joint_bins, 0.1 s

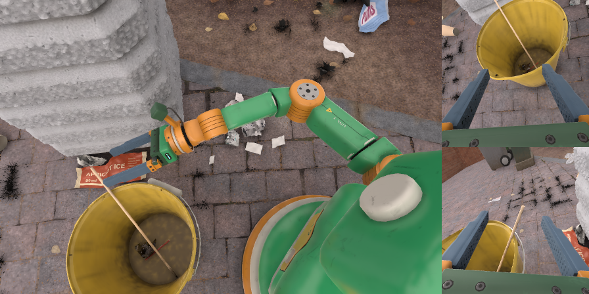R joints 87 19 -83 81 -113 17 46, 523 119 332, 55 81 -20, 69 -57 -45, 80. L joints 101 123 -54 112 132 -90 131, 256 328 364, 67 -39 -63, -68 -68 -29, 80. Torso joints 15. Camera 227 98 846, 25 -27 -93, -79 -62 -4

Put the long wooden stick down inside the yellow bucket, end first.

128 136 131 138 126 131 131 255 128 128 128 128 128 128 128 255 128
